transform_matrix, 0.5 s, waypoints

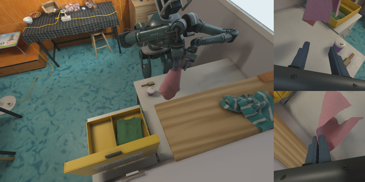R 518 -153 1193, 36 0 -93, -87 36 -33, 2. L 398 2 1011, 56 -68 -47, -78 -63 -3, 41. Base. Camera 901 -470 1730, -49 12 -86, 28 96 -3
right matrix: -0.335 -0.870 0.361 0.518 -0.933 0.361 0.005 -0.153 -0.134 -0.335 -0.933 1.193; gripper: 0.002
left matrix: 0.279 -0.777 0.564 0.398 -0.380 -0.629 -0.678 0.002 0.882 -0.025 -0.471 1.011; gripper: 0.041
base: 0.000 0.000 0.000

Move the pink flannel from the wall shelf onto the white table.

right matrix: -0.459 -0.812 0.361 0.540 -0.878 0.475 -0.048 -0.173 -0.133 -0.339 -0.931 1.189; gripper: 0.000
left matrix: 0.224 -0.688 0.690 0.397 -0.219 -0.726 -0.652 -0.052 0.950 -0.005 -0.313 1.026
